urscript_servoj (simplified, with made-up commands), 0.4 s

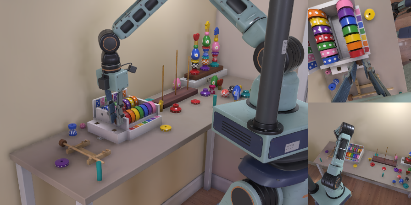R joints -17 48 38 97 -42 52 -38, 413 342 81, 3 -7 -100, -92 -39 0, 23. Torso joints 379. Base. Camera -671 772 591, 82 -44 -36, -47 -88 1
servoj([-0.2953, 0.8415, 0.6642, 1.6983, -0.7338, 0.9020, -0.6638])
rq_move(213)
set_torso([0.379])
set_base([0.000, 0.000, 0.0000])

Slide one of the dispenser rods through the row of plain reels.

servoj([-0.2929, 0.8413, 0.6655, 1.6971, -0.7319, 0.9034, -0.6669])
rq_move(194)
